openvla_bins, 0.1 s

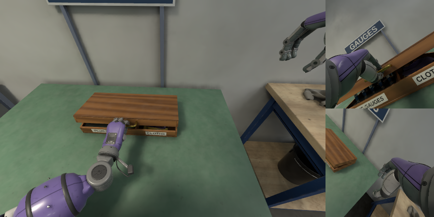R 347 -123 343, -1 70 72, -27 -69 67, 46, tips 15 16 124, 21 78 125, 4 78 125, -12 77 122. L -158 76 577, 5 -12 99, -3 99 13, 0, tips 15 -43 122, 21 -53 125, 4 -50 124, -12 -54 121. Base. Head 3 46. Camera 569, 0 -70 -72

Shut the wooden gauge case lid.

128 128 128 128 128 128 125 128 128 128 128 128 128 128 128 128 128 128 128 128 129 129 128 128 128 0 128 128 128 128 128 128 128 128 128 128 128 128 128 128 128 128 128
